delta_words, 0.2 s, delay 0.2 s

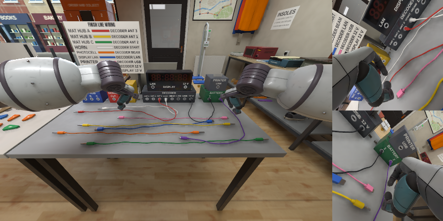R 369 325 509, 36 93 5, 7 -8 99, 9, tips 24 37 133, 26 79 136, 8 55 93. L -232 312 533, -36 92 16, -17 10 -98, 8, tips 24 -38 133, 26 -78 136, 8 -54 93. Base. Head 0 33. Camera 398, 0 55 84, 100 0 0

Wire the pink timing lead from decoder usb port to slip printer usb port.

R left 7 down 14 away 4 tipaway 0 open 1t500500500i500500500m500500500 L left 47 down 24 near 13 tipnear 1 ccw 9 close 1t500500500i500500500m500500500 B500500500
